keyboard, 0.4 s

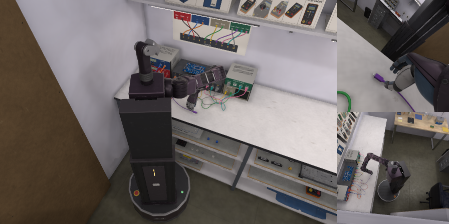R 145 1276 1137, -1 99 -10, -46 -9 -89, 31, tips 13 18 104, 18 62 105, 4 61 105, -11 61 102, -23 64 92. Base. Camera 2125, -2 76 65, 100 3 0

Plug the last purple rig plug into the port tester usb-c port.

> f2 x1
